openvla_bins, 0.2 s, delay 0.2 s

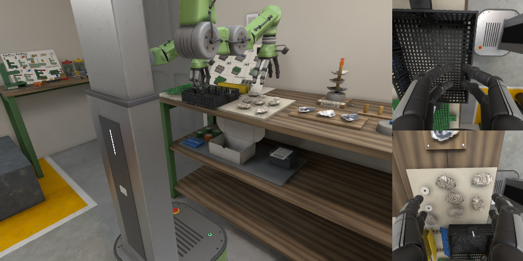R 322 -239 1083, 5 91 40, -69 32 -65, 126, tips 18 -74 147, 18 74 147, -18 74 147, -18 -74 147. L 23 -227 1213, 6 91 40, -69 33 -64, 16, tips 18 16 147, 18 -16 147, -18 -16 147, -18 16 147. Base. Camera 1180, -6 -92 -40

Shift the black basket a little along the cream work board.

128 128 128 128 128 128 255 128 128 128 128 128 128 128 128 128 128 128 128 127 140 131 128 128 128 29 128 127 128 128 129 128 128 130 128 128 127 128 128 128 128
